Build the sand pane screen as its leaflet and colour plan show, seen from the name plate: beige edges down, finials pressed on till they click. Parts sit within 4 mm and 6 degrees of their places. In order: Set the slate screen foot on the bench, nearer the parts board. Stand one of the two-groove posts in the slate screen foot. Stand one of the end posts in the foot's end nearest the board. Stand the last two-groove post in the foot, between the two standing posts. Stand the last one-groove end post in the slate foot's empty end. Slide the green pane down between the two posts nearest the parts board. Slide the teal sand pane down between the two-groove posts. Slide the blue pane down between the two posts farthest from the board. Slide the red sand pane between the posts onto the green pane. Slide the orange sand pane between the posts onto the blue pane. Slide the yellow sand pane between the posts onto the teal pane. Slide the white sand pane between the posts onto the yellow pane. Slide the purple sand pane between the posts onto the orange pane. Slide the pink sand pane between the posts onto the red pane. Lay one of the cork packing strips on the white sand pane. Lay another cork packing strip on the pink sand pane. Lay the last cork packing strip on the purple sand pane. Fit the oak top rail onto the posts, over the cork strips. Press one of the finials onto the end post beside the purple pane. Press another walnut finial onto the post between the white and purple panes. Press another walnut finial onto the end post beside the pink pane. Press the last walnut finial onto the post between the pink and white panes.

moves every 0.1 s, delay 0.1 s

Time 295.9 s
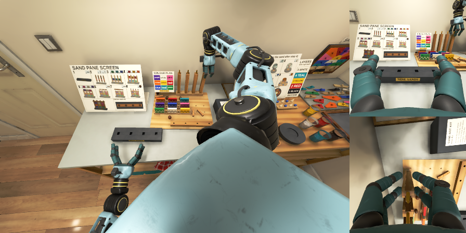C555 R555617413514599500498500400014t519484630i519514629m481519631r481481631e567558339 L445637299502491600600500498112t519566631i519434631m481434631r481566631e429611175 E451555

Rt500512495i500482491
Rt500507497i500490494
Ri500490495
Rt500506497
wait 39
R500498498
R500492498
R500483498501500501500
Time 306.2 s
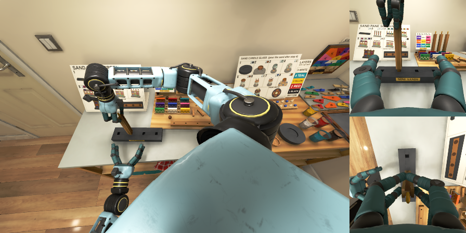C555 R432613327486599501504500600000t519492627i519503625m481518630r481482630e515570340 L445637299502491600600500498112t519566631i519434631m481434631r481566631e430611176 E451555

R500506499
R501507499
R501506499
hold
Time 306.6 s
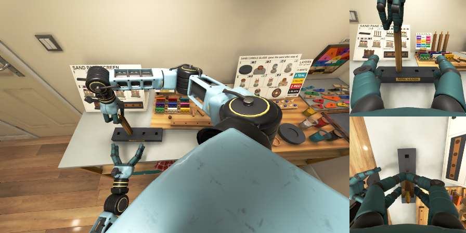C555 R432616328486599501504500600000t519492627i519503625m481518631r481482630e515571340 L445637299502491600600500498112t519566631i519434631m481434631r481566631e430611176 E451555

R501502499
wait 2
Ri500491495m500473487
Rt500499501i500500499m500483493r500517493
Rt500486504i500516505m500500499r500500499
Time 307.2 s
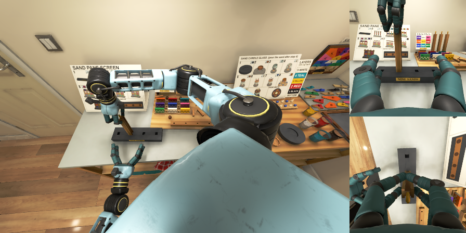C555 R432617328486599501504500600000t519492627i519503625m481518630r481482630e515572340 L445637299502491600600500498112t519566631i519434631m481434631r481566631e430611176 E451555

Rt500479504i500526506m500511500r500489500
Rt500481503i500524505m500512500r500487500
Rm500512501r500488501
Rm500505501r500494501
